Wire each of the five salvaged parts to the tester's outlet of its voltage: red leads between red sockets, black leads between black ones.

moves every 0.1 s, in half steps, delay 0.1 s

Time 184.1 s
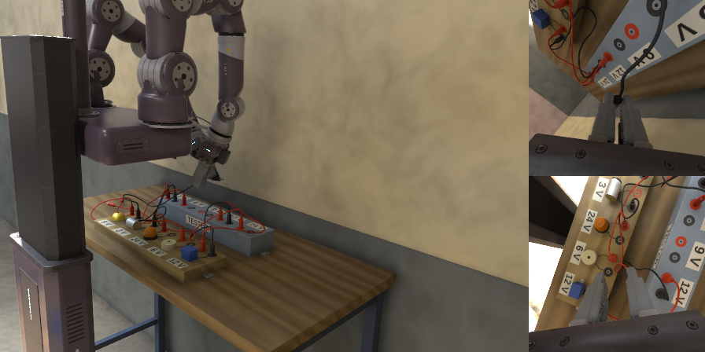C514 R458582546462592509524501597028e473460532 L466589593548571448538537585011e413489600

L500524497520526480500
L500534497520526480500
L500542497521524479500
L499548496521524479500
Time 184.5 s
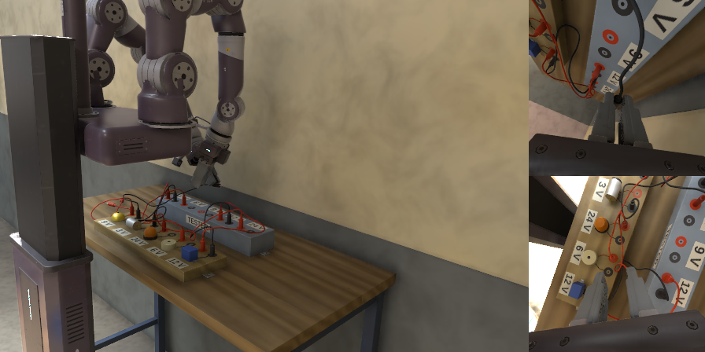C514 R458582546462592509524501597028e473460532 L467595593548571448556520580011e413493600

L497550497520524480500
L497550497516518484500
L497548497510512490500
L497538497
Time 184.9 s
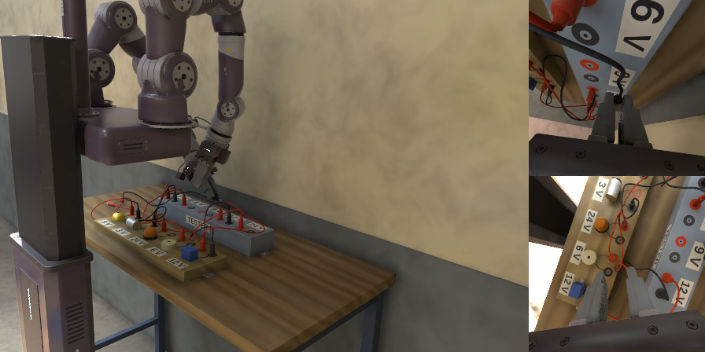C514 R458582546462592509524501597028e473460532 L466608592549571449571502571011e415505601

L497526500504500499500
L497518500
L499512499500500500510
L499506499500500500508
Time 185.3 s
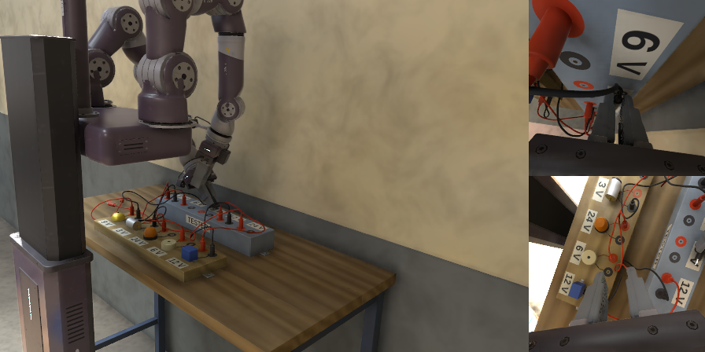C514 R458582546462592509524501597028e473460532 L466613592549571450571501571013e415510601

L500502500500500500500
hold
hold
L503500494
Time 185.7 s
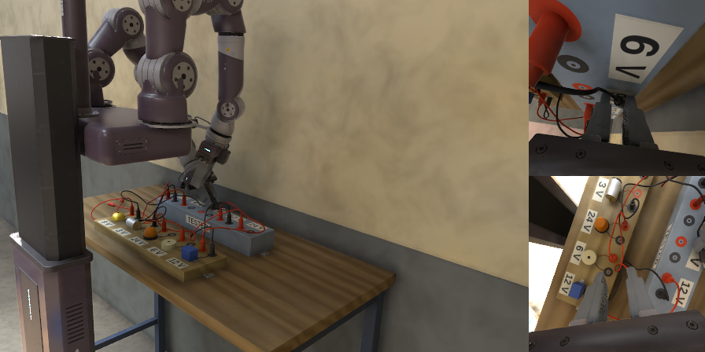C514 R457582546462592509524501597028e473460532 L466613593550571450571501571019e415510602

L507500490500500500481
L506502492
hold
hold
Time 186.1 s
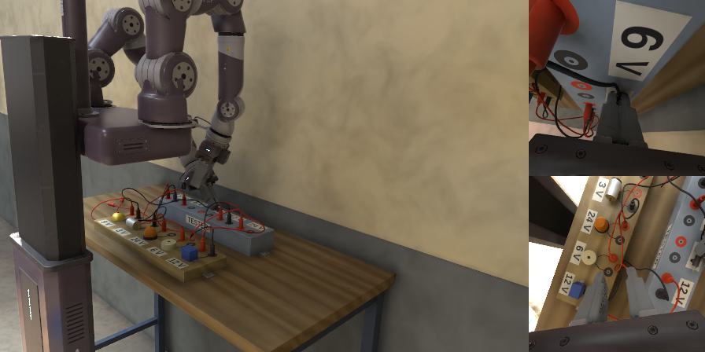C514 R457582546462592509524501597028e473460532 L467613592550571450571500571005e416510601

L500500497500500500514
L501498496
L504498493e508494500
L507500487e514494500
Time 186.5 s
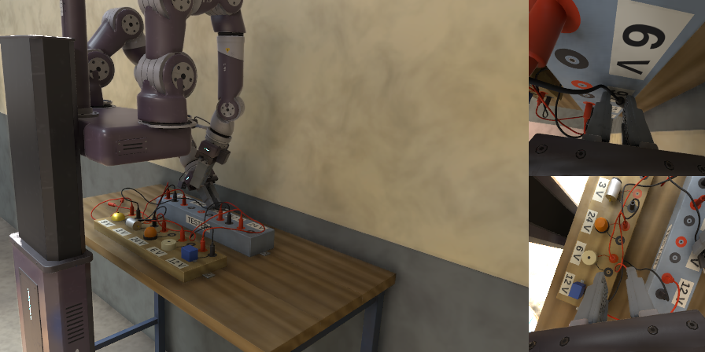C514 R457582546462592509524501597028e473460532 L468613591550571450571500571019e416510601

L507500484e514496497
L509500483e513496496
hold
L501500493
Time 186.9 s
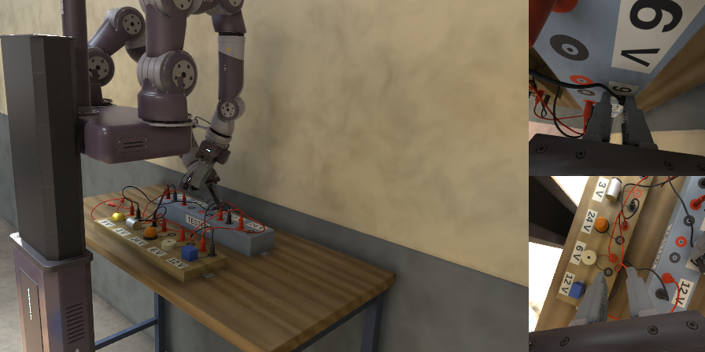C514 R457582546462592509524501597028e473460532 L470613589550571450571500571019e419509601

hold
hold
hold
L500502497510494510506
L503504497518488518500
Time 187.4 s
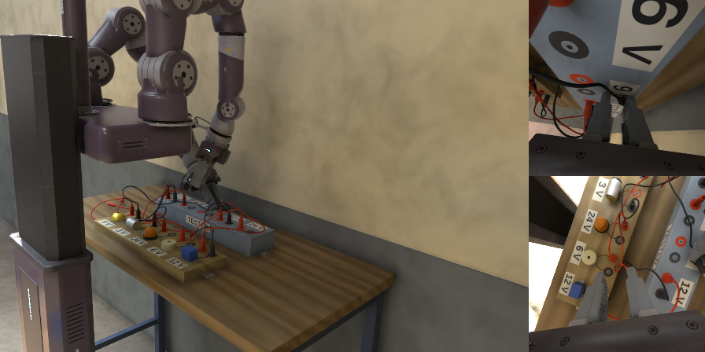C514 R458582546462592509524501597028e473460532 L470613589550571451571500571021e419507599

L506502497518484518500
L504500496513484513500
L503500497508486511500
L503500500507484510500
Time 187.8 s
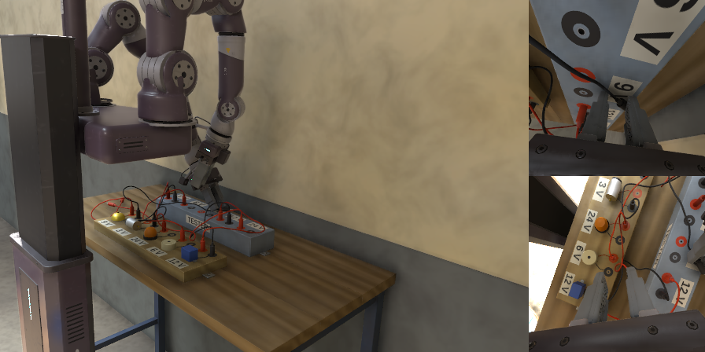C514 R458582546462592509524501597028e473460532 L471613588545581464563500578025e420503594

L507500501504476507500
L508498500503468503500
L510498499500468497500
L508498500497472492500
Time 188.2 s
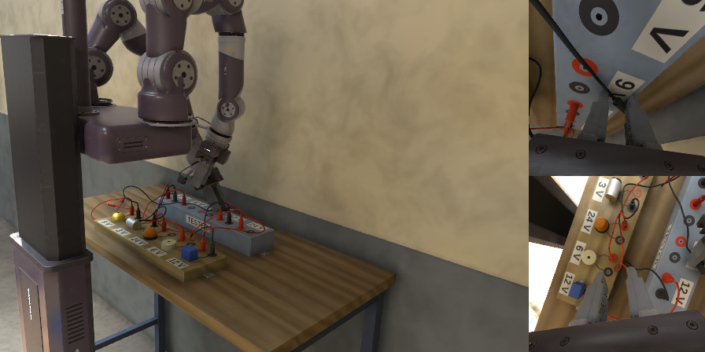C514 R458582546462592509524501597028e473460532 L473613588547585476546500589025e421500590

L508498500496476487500
L506498500494480486500
L501498501496488490500
hold
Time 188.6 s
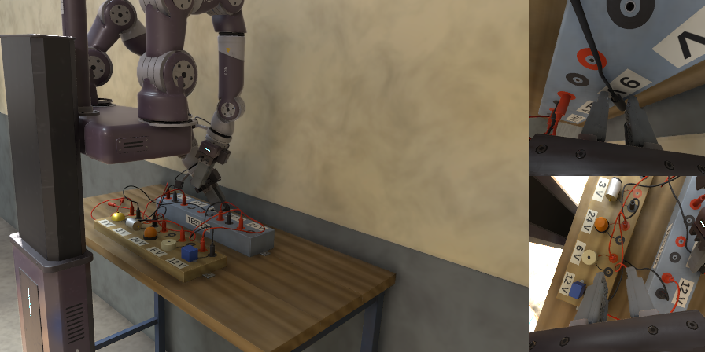C514 R458582546462592509524501597028e473460532 L474613588557580482530500595025e422501590

hold
hold
L503500497500500500494
L503502497500500500475
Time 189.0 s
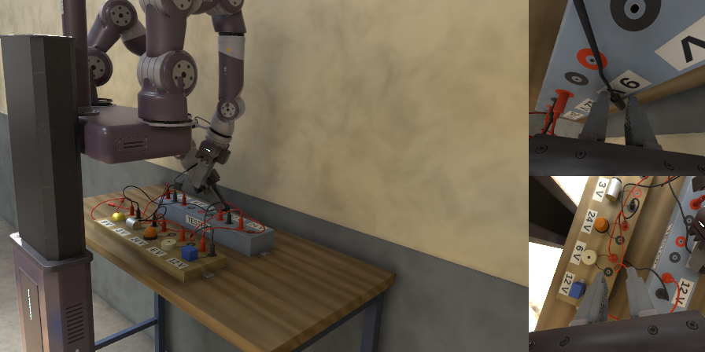C514 R458582546462592509524501597028e473460532 L474613589558579482530500596025e422502590

L503502497
hold
hold
hold
L499490499e506488503
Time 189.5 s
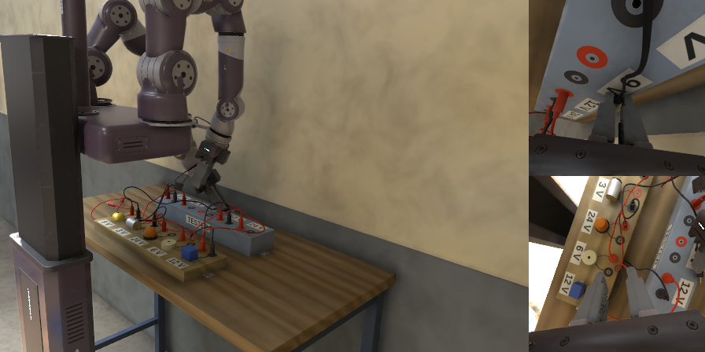C514 R457582546462592509524501597028e473460532 L475613588558579482529500596012e422502590

L499474499
L501456501492490506500
L499446501484480513500
L497438503480476517500
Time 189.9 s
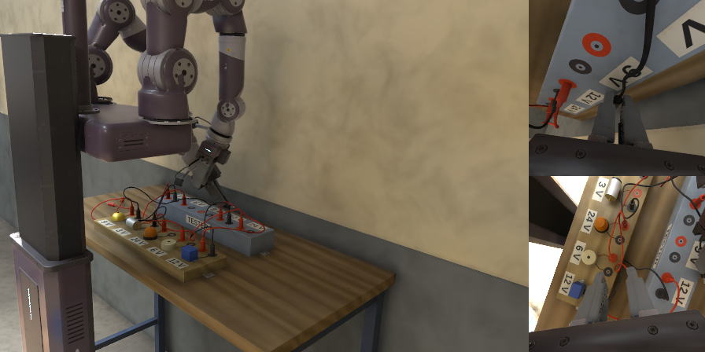C514 R458582546461592509524501597028e473460533 L475608589558580482527503596012e422496590

L494436503479476518500
L494440503476474518500
L493448504476472518500
L492458506477474520500
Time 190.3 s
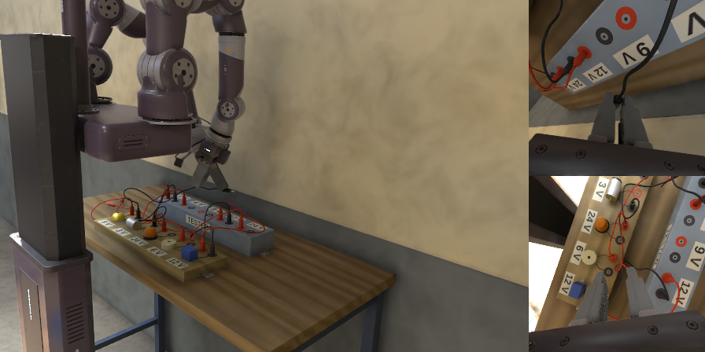C514 R458582546462592509524501597028e473460532 L474594589550584479504522597012e425479592

L490468504477474520500
L489484503476474518500
L490494504477474517500
L490500504479474518500
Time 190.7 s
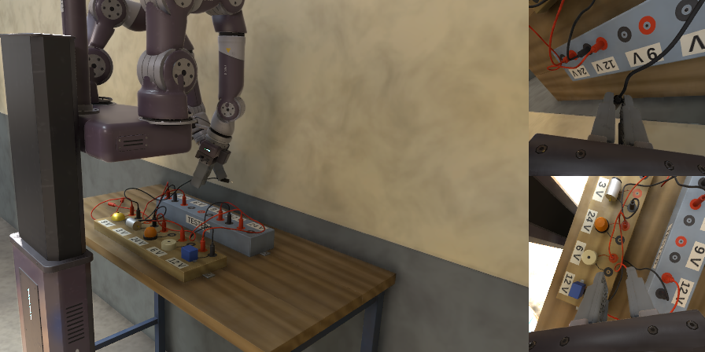C514 R458582546462592509524501597028e473460532 L473589590543586474484536592012e428473595

L489500503479474518500
L487502501479472518500
L486502503479472518500
L486502503477474517500
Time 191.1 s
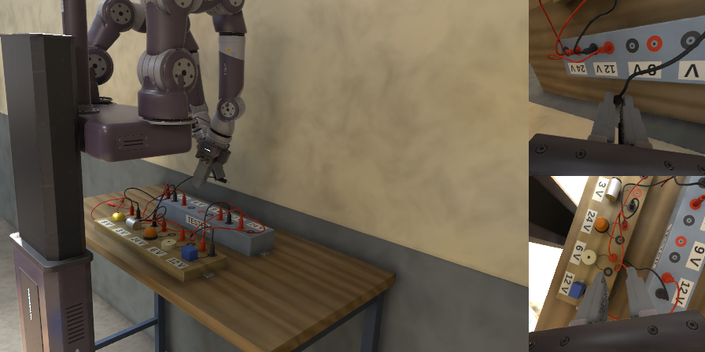C514 R458582546462592509524501597028e473460532 L470589592537587468457547578012e432473601

L487502504477474517500
L489502503479474518500
L487502501479474518500
L486502500479474518500
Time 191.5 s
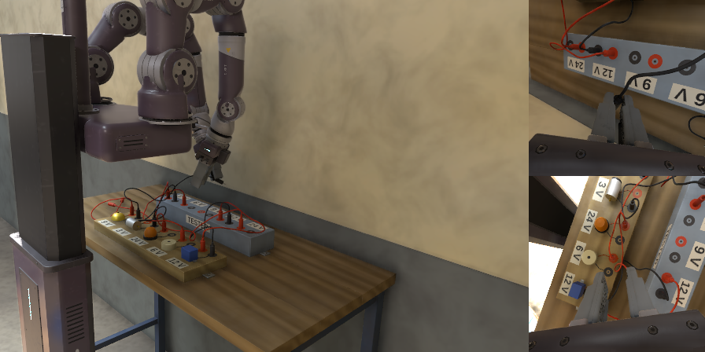C514 R458582546462592509524501597028e473460532 L468590593533586461440551561012e433474605

L487502501479474518500
L487502501477474517500
L486502500477474517500
L484502501479474518500
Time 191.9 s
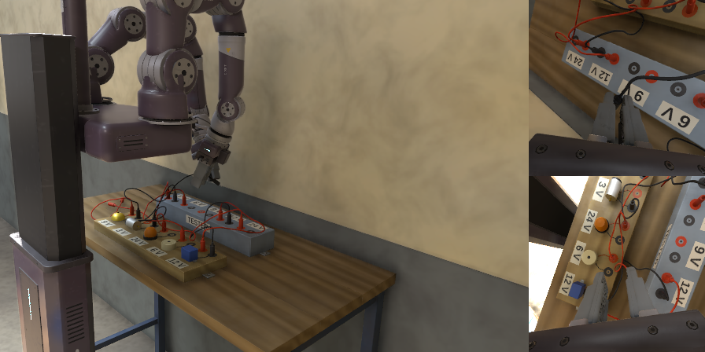C514 R458582546462592509524501597028e473460532 L466591593529583453423550539012e434476610

L484500501479474518500
L486500500479472518500
L487502499479474518500
L486502500479474516500
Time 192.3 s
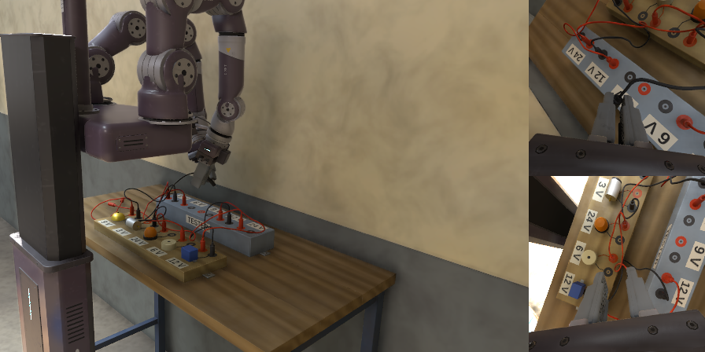C514 R458582546462592509524501597028e473460532 L463591593528579445411542515012e433479614

L486502500479474516500
L484500499479474518500
L486500497479474518500
L486500497479472518500
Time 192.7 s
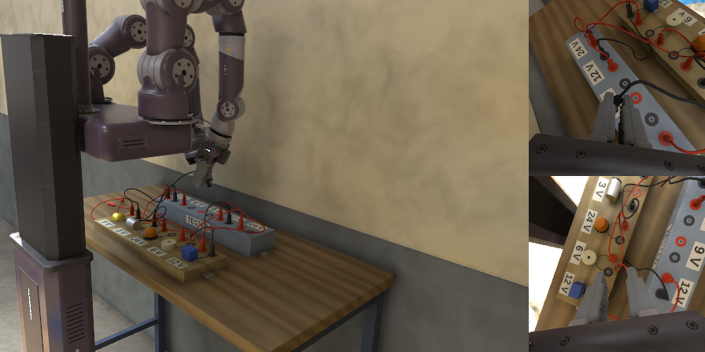C514 R458582546462592509524501597028e473460532 L459592594530573438405529487012e431483620

L487500499479474518500
L489500497477474517500
L489500497477474517500
L489500497479474518500
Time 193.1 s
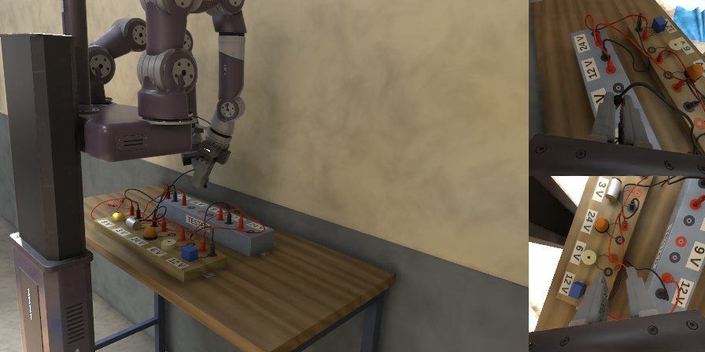C514 R458582546462592509524501597028e473460532 L457592593533567433407514467011e429486623

L492500497480476517500
L494500497486482511500
L497498497494490506500
hold
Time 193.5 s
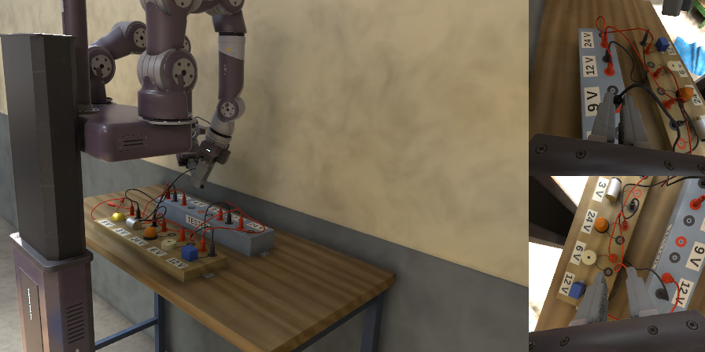C514 R458582546462592509524501597028e473460532 L456592593538561430413497450012e427489626

L499498496500500500500
hold
L499500499
L501500496
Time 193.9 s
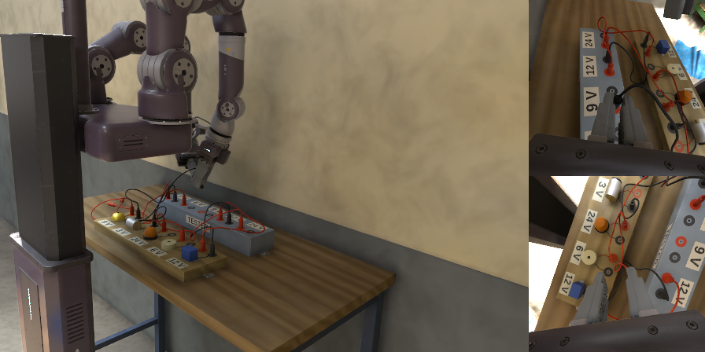C514 R458582546462592509524501597028e473460532 L456592593538561431414496450012e427489626

L516498473499500501500
L528498449496500504500
L533504439496500504500
L530512445497498503500
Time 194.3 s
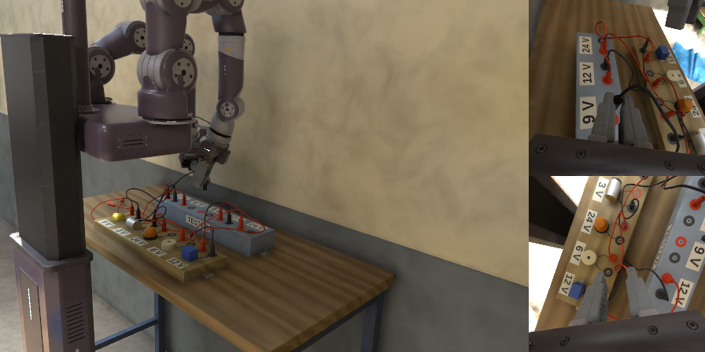C514 R457582546462592509524501597028e473460532 L460593586536561429414493450012e431489622

L520534463499498501500
L509552483
L501554496500500500500
L497546500
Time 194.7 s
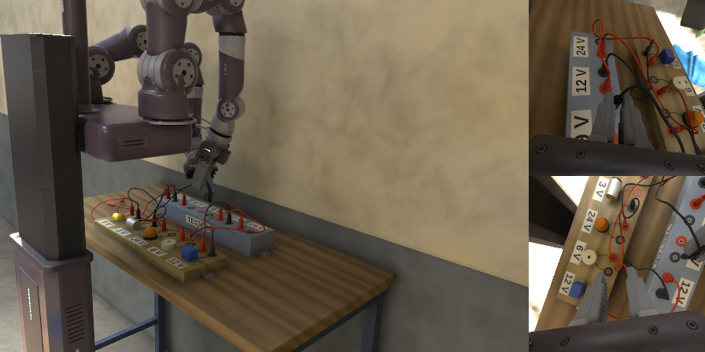C514 R458582546462592509524501597028e473460532 L464601579536560428414491450012e437496617

L497530500
L499518499
L497508497
hold
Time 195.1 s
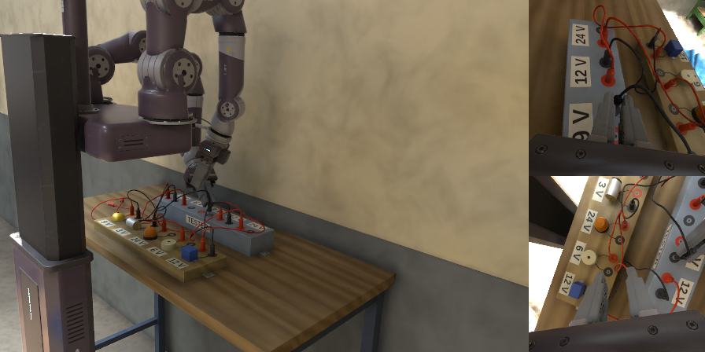C514 R458582546462592509524501597028e473460532 L464607579536560429414492450012e438504617

hold
L499506499
L499516499
L499520499
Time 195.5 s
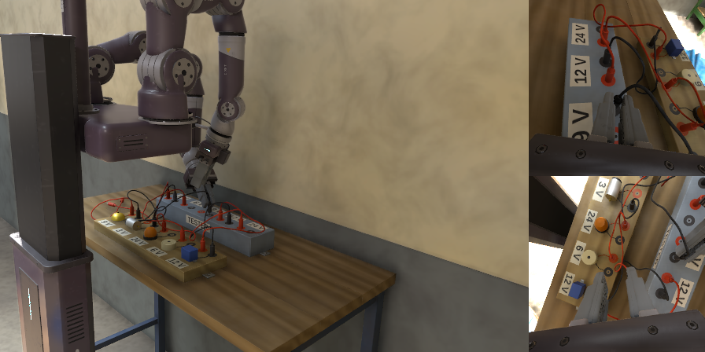C514 R458582546462592509524501597028e473460532 L464609579536560428414492450012e438506617

L499522499
L499520499
L497518497
hold
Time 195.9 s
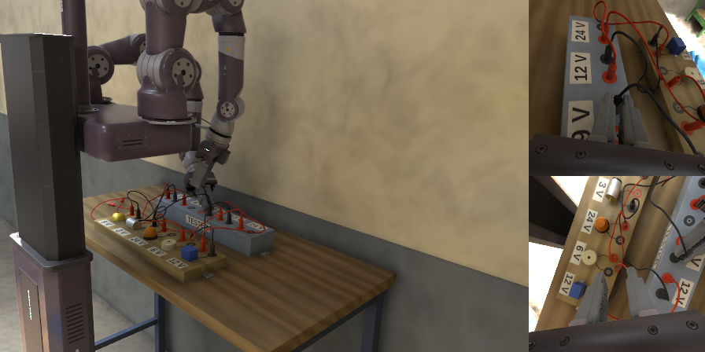C514 R457582546462592509524501597028e473460533 L464610579537558428414492450012e437508618

hold
L499510499
L499506499
hold
hold
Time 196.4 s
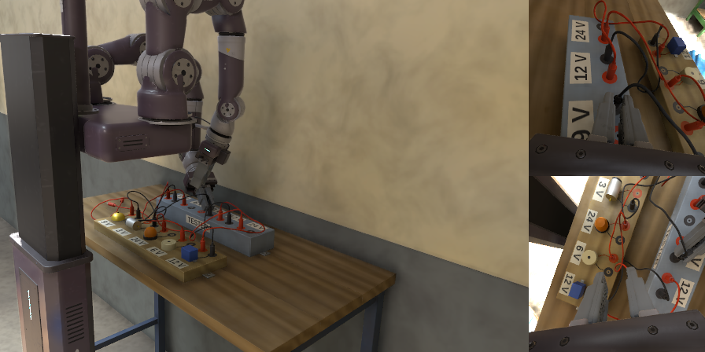C514 R458582546462592509524501597028e473460532 L464610579536559428414492450012e437508618

hold
L497504500503500503510
L497500500
L493488507
L489474517501500501505
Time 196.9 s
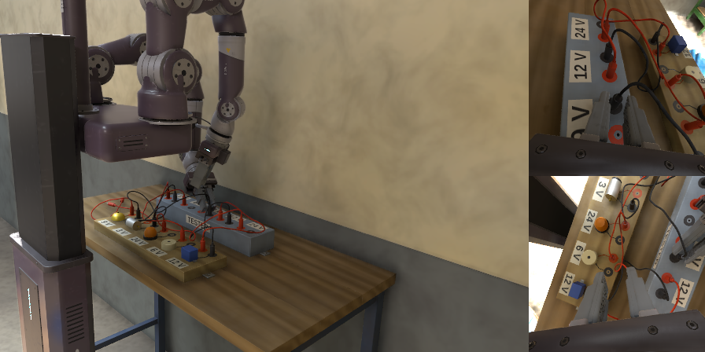C514 R458582546462592509524501597028e473460532 L464610580536560429414491450022e437506618

L484460527
L482450530500500500500
L482454524501500501500
L480464514504498504500
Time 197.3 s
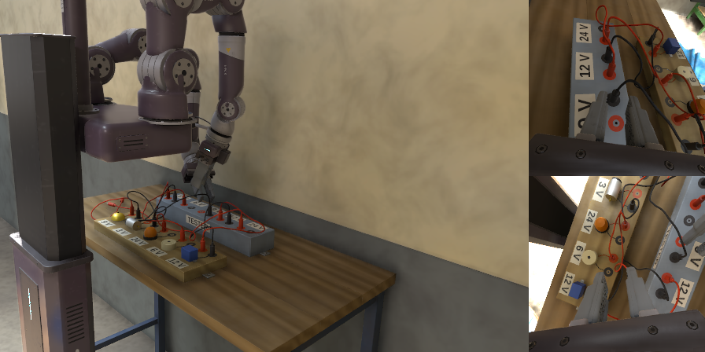C514 R457582546462592509524501597028e473460532 L460602586536561429414492449027e433497622

L470464516514496511500
L455458523521494518500
L438460531525492523500
L424468539527492524500
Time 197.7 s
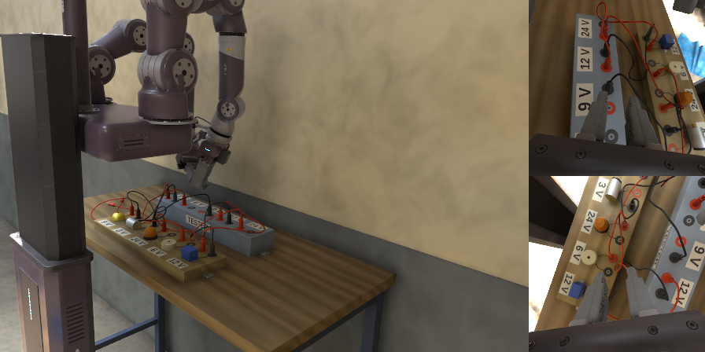C514 R458582546461592509524501597028e473460532 L454595589533570436417490446027e430486622

L412478545524492524500
L405488549524492524500
L404496551527492524500
L404498551527492524500
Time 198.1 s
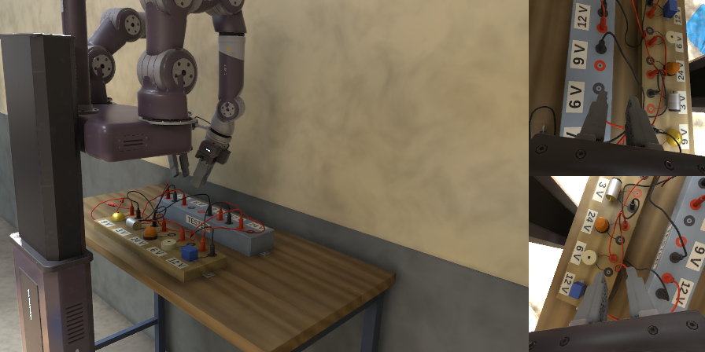C514 R457582546461592509524501597028e473460532 L436590599524585453423487438027e419472623

L405500549525492526500
L405502549525492526500
L404512551528492526500
L402522549528492526500
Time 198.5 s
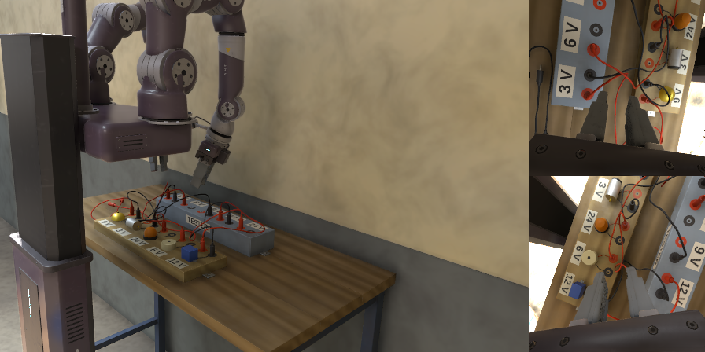C514 R457582546461592509524501597028e473460532 L416590611511595471430487430027e408465625

L404532548527492524500
L405538549527492524500
L409546545527492527500
L415552542527492527500
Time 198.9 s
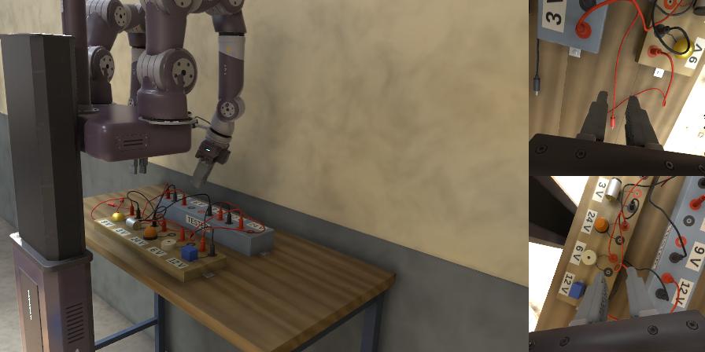C514 R457582546462592509524501597028e473460532 L395596622496599490436490424027e397469626

L428554538528492526500
L438554531528492526500
L450550524527492524500
L462546518527492521500
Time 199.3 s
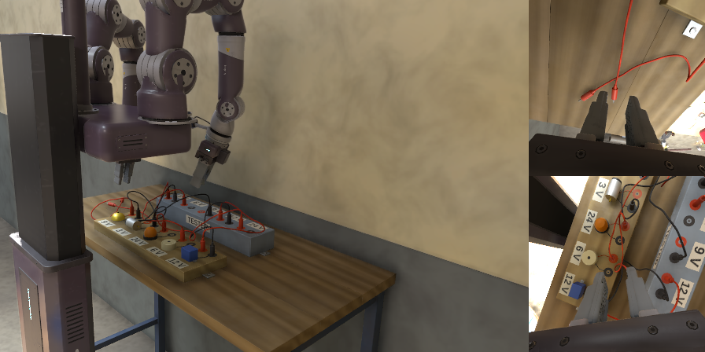C514 R457582546462592509524501597028e473460532 L378609631476597510444495418027e392486623

Re501500501 L476536513521494518500e513556482
L486526506516496513500
L493512501510498507500
hold
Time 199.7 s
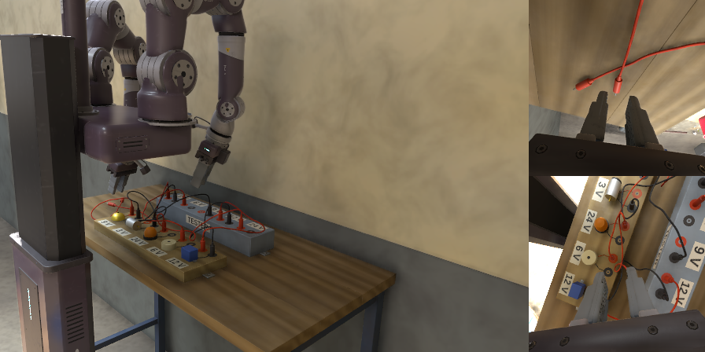C514 R457582546462592509524501597028e473460533 L373617633465591522447500415027e394495621

L499500499
hold
L499502499500500500494
L494514500503500506500
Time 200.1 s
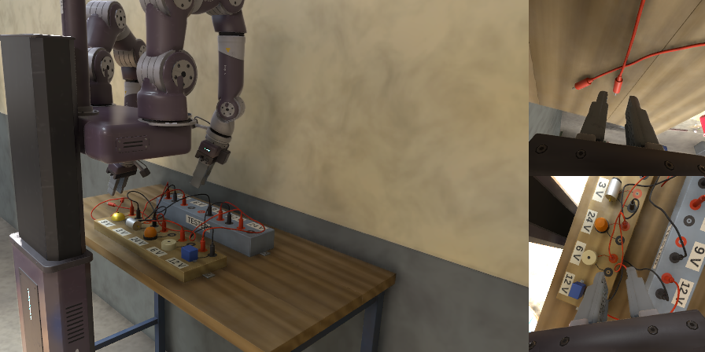C514 R457582546462592509524501597028e474460533 L373617633464591523447500415026e394496621

L490528504507498513500
L489536506510498516500
L489536506510500516500
L490532504507500513500
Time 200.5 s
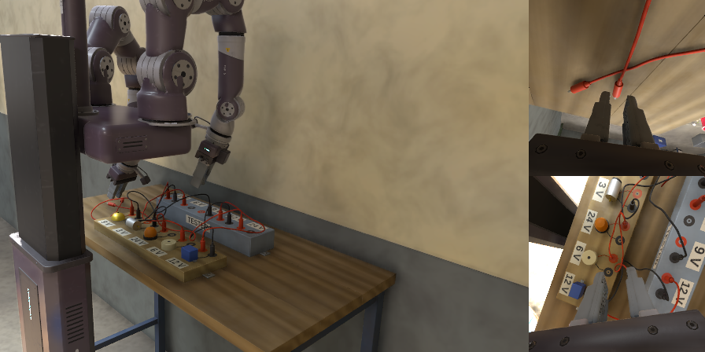C514 R457582546462592509524501597028e473460533 L371622634457587526448500414021e397503621

L493524501507500510500
L497516500
L500510497
L500506497
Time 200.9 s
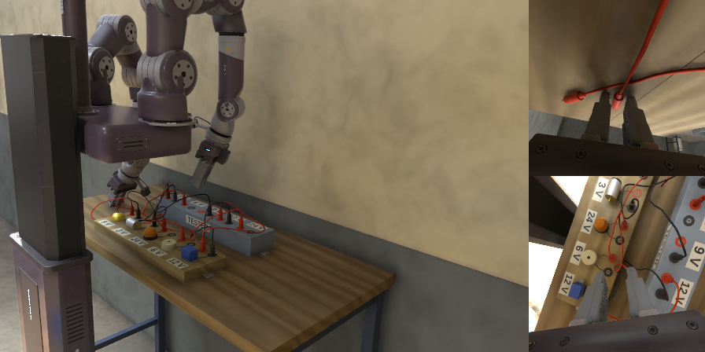C514 R457582546462592509524501597028e473460533 L370628635451582530448500414021e400512621

L500504497
L500504497499500499480
hold
hold
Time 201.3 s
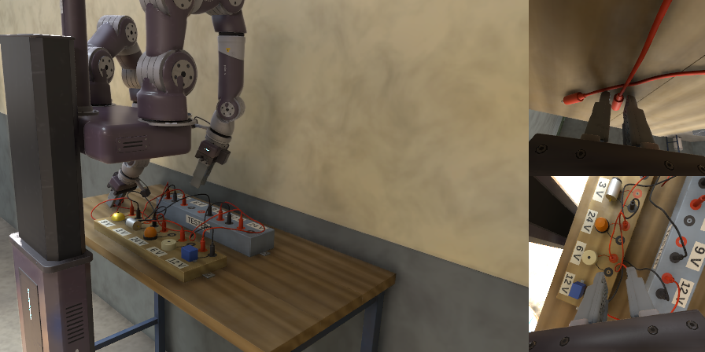C514 R457582546462592509524501597028e474460533 L370628635451582530448500414011e400512621

hold
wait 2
R499498504501494496504
R501498510500486492500
R501498518500476486500
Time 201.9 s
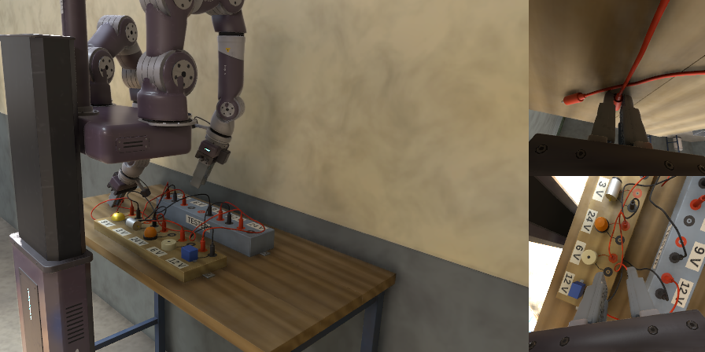C514 R458582546463593508521500598032e472460534 L370628635451582530448500414011e400512621

R501496527500470483500
R500496537501470482500
R500496545503470480500
R501496552504468479500
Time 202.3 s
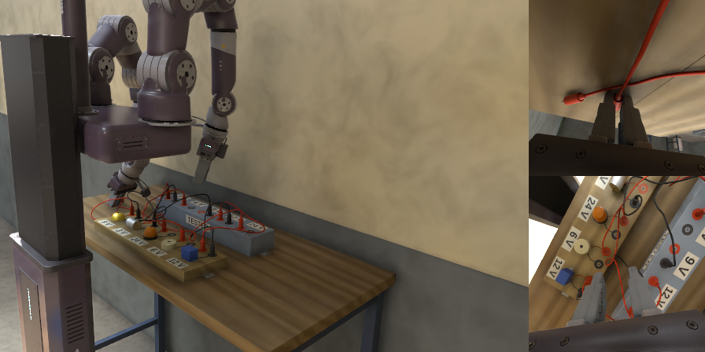C514 R458581553475597501499499600032e466457541 L370628635451582530448500414011e400512621

R501496555506468480500 L499502499
R500496557507470482500 L499492499
R501494558509470480500 L499478499497502497500
R503494557509470480500 L501458496490506490500
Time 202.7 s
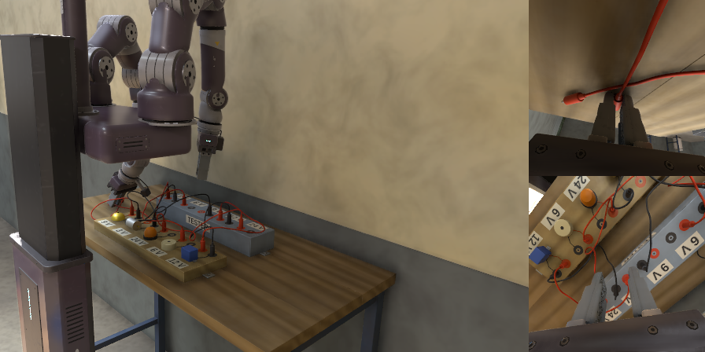C514 R458581566489599501475497597032e460456551 L370627635451582530448500415011e399510621

R501496552510470482500 L506446494483512483500
R500494551511472483500 L510442490480516483500
R499494547510476484500 L511442486479514484500
R501496547510476484500 L518440484477514483500
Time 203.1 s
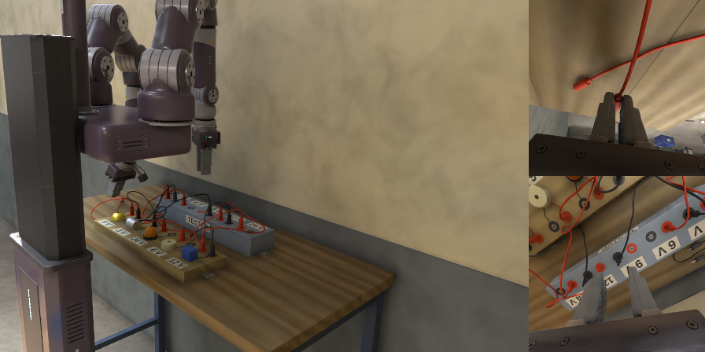C514 R458580576501600506456495590032e456455559 L371618635462589525441497419011e394497622

R503494554513472484500 L527434476476518482500
R501492555514470483500 L534428469475520480500
R500492557516470484500 L538430465473520479500
R500494557516468484500 L541436462472520480500
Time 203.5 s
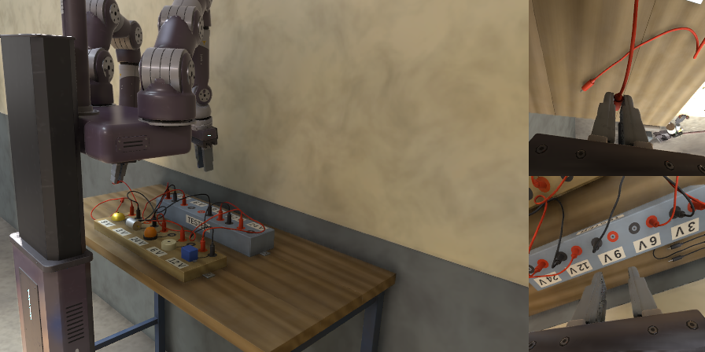C514 R458580587510598515438494579032e452455564 L377604630476596513431493428011e390479620

R500494557517468486500 L542446463470520482500
R500496557517468486500 L544456465470520482500
R500496557517468489500 L545466463470520482500
R498496552517470489500 L542476463472522483500
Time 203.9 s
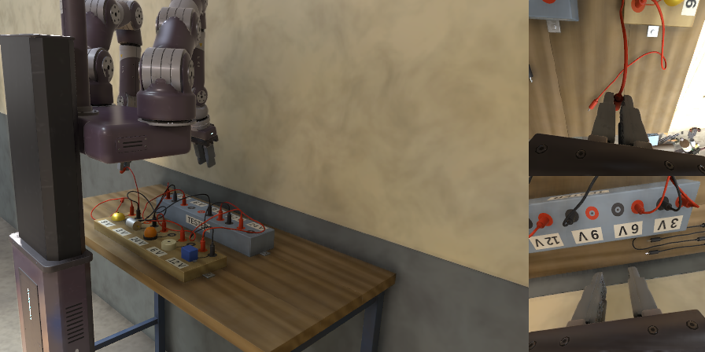C514 R458580601515594531419494558032e449458566 L387591622492599492418489443011e392464627

R498498549516470490500 L541486462472522483500
R499504547517470492500 L541494462473520484500
R498514549517468492500 L542502460472520486500
R500522551516468493500 L541502459469522486500
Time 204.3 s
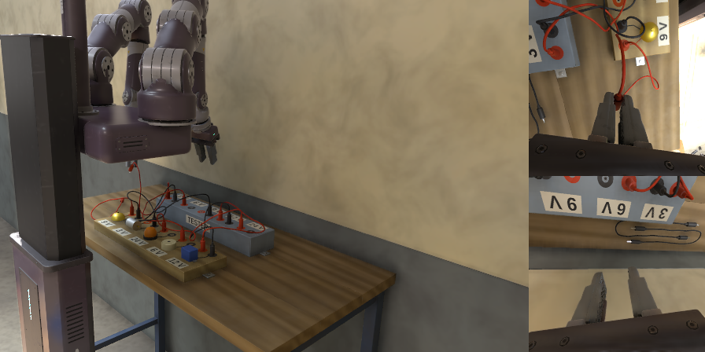C514 R458580613513588545407494537032e450463569 L396589615501596473409489459011e397465635

R501532549517468494500 L541502459470522487500
R498540549517466494500 L541502459470522487500
R498548549516464496500 L542502460470522487500
R500554548514466497500 L542502460469522489500
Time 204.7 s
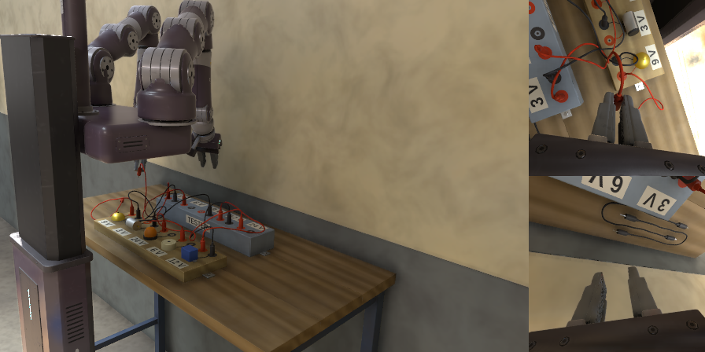C514 R457588625504582557401496512032e455476575 L404590607502588452403490477011e405471636

R500560545514466497500 L541504462469522489500
R500562542514464497500 L538510465469522489500
R500562537513464499500 L534518469469520491500
R500560528511464497500 L528526472469520491500
